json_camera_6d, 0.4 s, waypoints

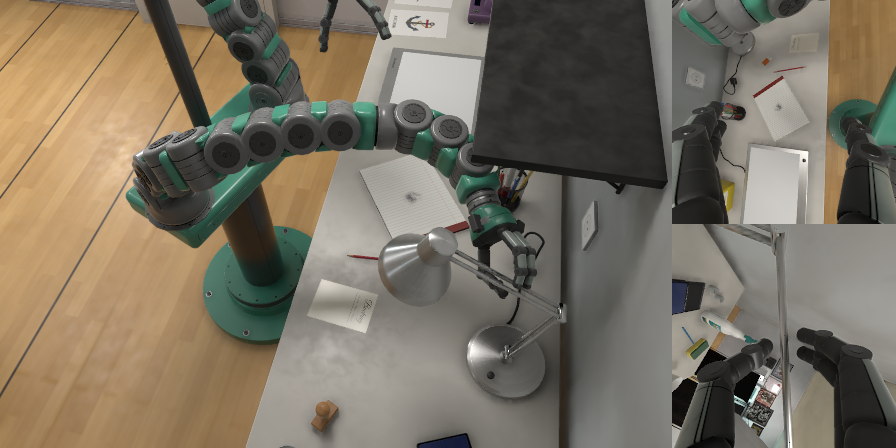R 303 105 912, 18 88 -43, 49 -46 -74, 26, tips 0 -21 145, 12 22 146, -12 22 146. L 39 -410 1168, 21 92 34, -90 5 43, 126, tips 0 75 145, 12 -74 147, -12 -74 147. Camera 1167, -6 -56 -82
{"right": {"position": [0.303, 0.105, 0.912], "rotation": [0.854, 0.082, 0.513, 0.489, -0.460, -0.741], "gripper": 0.026, "thumb": [0.000, -0.021, 0.145], "index": [0.012, 0.022, 0.146], "middle": [-0.012, 0.022, 0.146]}, "left": {"position": [0.039, -0.410, 1.168], "rotation": [-0.375, 0.393, -0.840, -0.904, 0.048, 0.426], "gripper": 0.126, "thumb": [0.000, 0.075, 0.145], "index": [0.012, -0.074, 0.147], "middle": [-0.012, -0.074, 0.147]}}

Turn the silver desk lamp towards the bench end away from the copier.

{"right": {"position": [0.303, 0.109, 0.910], "rotation": [0.855, 0.072, 0.514, 0.486, -0.458, -0.744], "gripper": 0.012, "thumb": [0.000, -0.013, 0.145], "index": [0.012, 0.016, 0.146], "middle": [-0.012, 0.016, 0.146]}, "left": {"position": [0.039, -0.410, 1.167], "rotation": [-0.375, 0.393, -0.840, -0.904, 0.048, 0.426], "gripper": 0.126, "thumb": [0.000, 0.075, 0.145], "index": [0.012, -0.074, 0.147], "middle": [-0.012, -0.074, 0.147]}}
